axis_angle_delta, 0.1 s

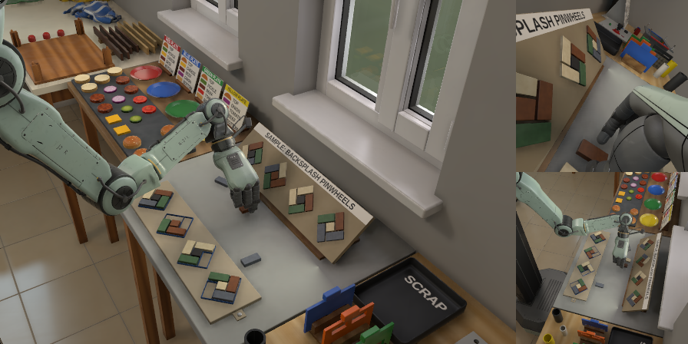R 610 39 25, 7 -1 -100, -5 -100 1, 14, tips 19 33 148, 21 79 150, 8 52 90, -13 49 80. Base. Camera 51 -879 930, 44 67 -60, 84 -54 1

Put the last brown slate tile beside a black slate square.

position: 0.0 0.0 -0.7; gripper: 1.0; thumb: 0.0 0.2 0.0; index: 0.0 -0.2 0.0; middle: -0.1 0.0 0.0; ring: 0.0 0.0 -0.1
base: 0.0 0.0 0.0
